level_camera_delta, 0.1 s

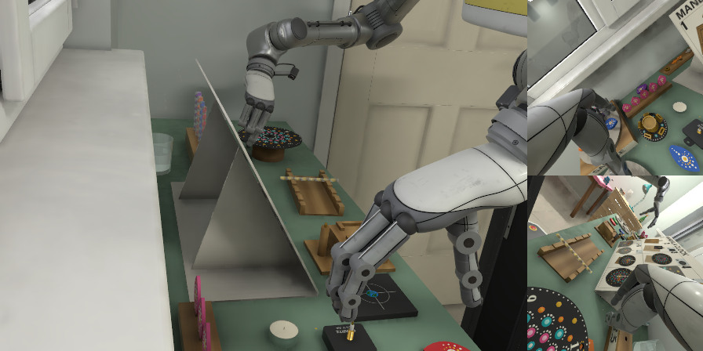R 3 382 1128, -27 96 -9, 16 -5 -99, 6, tips 16 35 134, 17 67 136, 7 47 78, -11 43 72. L 153 264 401, 0 100 0, 99 0 16, 104, tips 9 10 133, 25 -112 135, 6 -113 135, -11 -113 131. Base. Camera 463, 4 38 92, 100 -9 0

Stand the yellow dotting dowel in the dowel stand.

R543504478505500468501t501500500i500500500m500500502r500501500 L500500500500500500500 B500500500
